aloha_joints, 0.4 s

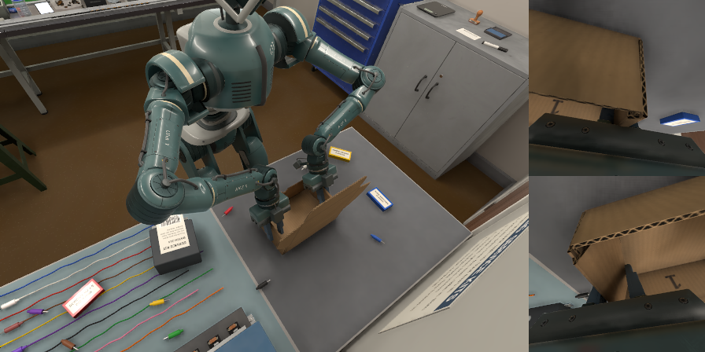R joints 93 45 -124 126 45 -68 108, 411 -189 34, 41 -7 -91, 22 98 2, 29. L joints 77 23 -108 110 35 -71 91, 454 22 25, 54 -11 -83, 22 98 1, 9. Torso joints 387. Base. Camera 588 -535 813, -35 49 -79, 74 67 9
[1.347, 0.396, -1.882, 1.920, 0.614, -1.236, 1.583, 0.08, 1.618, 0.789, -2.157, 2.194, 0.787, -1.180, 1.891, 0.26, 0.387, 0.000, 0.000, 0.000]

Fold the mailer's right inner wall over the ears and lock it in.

[1.344, 0.399, -1.887, 1.929, 0.587, -1.231, 1.589, 0.06, 1.600, 0.902, -2.162, 2.224, 0.714, -1.076, 1.887, 0.14, 0.386, 0.000, 0.000, 0.000]
